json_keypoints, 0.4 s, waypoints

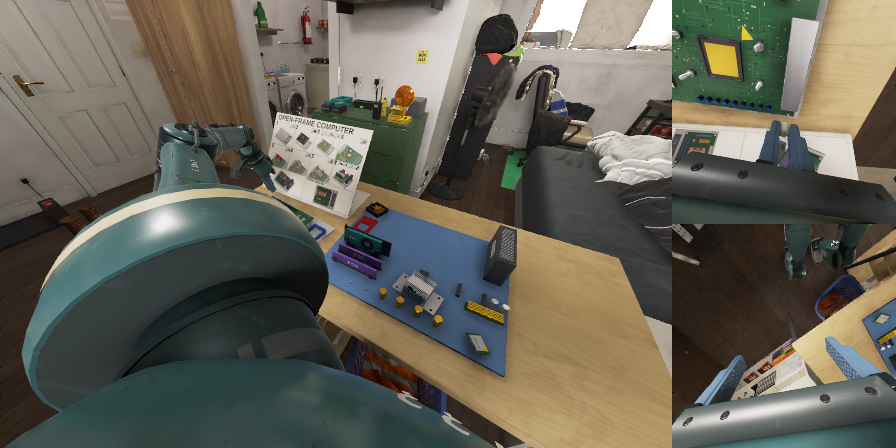R 328 -268 295, 1 1 -100, 0 100 1, 110. L 265 807 69, 28 5 -96, -22 98 -1, 13. Base. Head 57 40. Camera 75 72 497, 42 64 -64, 84 -54 0
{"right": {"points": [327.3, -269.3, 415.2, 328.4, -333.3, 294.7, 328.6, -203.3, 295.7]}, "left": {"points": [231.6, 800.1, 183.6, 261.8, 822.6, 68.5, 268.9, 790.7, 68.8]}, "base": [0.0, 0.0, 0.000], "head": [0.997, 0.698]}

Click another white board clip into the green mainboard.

{"right": {"points": [327.4, -269.4, 415.1, 328.5, -333.5, 294.7, 328.6, -203.5, 295.6]}, "left": {"points": [230.5, 801.1, 171.9, 261.3, 818.0, 56.7, 265.8, 798.5, 56.8]}, "base": [0.0, 0.1, 0.000]}
